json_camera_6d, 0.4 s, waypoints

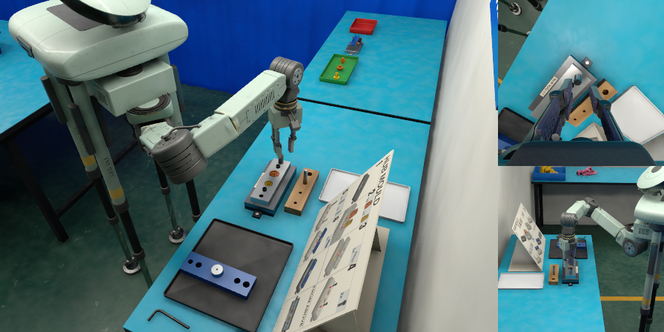R 105 -54 1137, 4 75 66, 96 -22 19, 29. Base. Camera 1620, -4 -76 -65
{"arm": {"position": [0.105, -0.054, 1.137], "rotation": [-0.291, -0.619, 0.730, 0.956, -0.221, 0.193], "gripper": 0.029}, "base": [0.000, 0.000, 0.000]}

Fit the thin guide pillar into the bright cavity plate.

{"arm": {"position": [0.157, -0.025, 1.094], "rotation": [-0.485, -0.553, 0.677, 0.873, -0.348, 0.342], "gripper": 0.029}, "base": [0.000, 0.000, 0.000]}
